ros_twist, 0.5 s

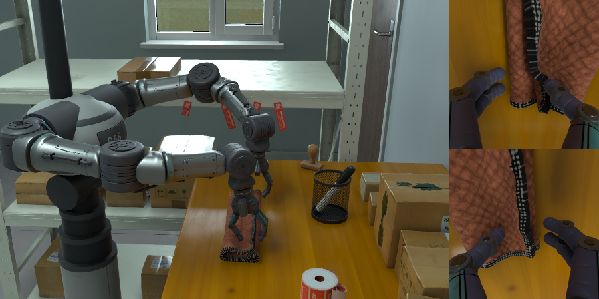R 478 -64 41, 17 3 -98, 96 23 17, 32, tips 0 -22 96, 8 21 97, -8 22 97. L 422 151 34, -2 0 -100, -97 -23 2, 32, tips 0 22 96, 8 -21 97, -8 -21 97. Camera 747 -914 589, -33 87 -37, 93 36 0

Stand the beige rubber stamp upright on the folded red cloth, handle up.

right_twist: {linear: {x: 0.037, y: -0.104, z: 0.107}, angular: {x: 0.03, y: -0.15, z: 0.00}}
right_gripper: {position: 0.033}
right_thumb: {thumb_x: 0.000, thumb_y: 0.000, thumb_z: 0.000}
right_index: {index_x: 0.000, index_y: 0.000, index_z: 0.000}
right_middle: {middle_x: 0.000, middle_y: 0.000, middle_z: 0.000}
left_twist: {linear: {x: 0.080, y: 0.035, z: 0.051}, angular: {x: 0.00, y: 0.00, z: 0.00}}
left_gripper: {position: 0.049}
left_thumb: {thumb_x: 0.000, thumb_y: 0.016, thumb_z: 0.001}
left_index: {index_x: 0.000, index_y: -0.018, index_z: 0.000}
left_middle: {middle_x: 0.000, middle_y: -0.018, middle_z: 0.000}
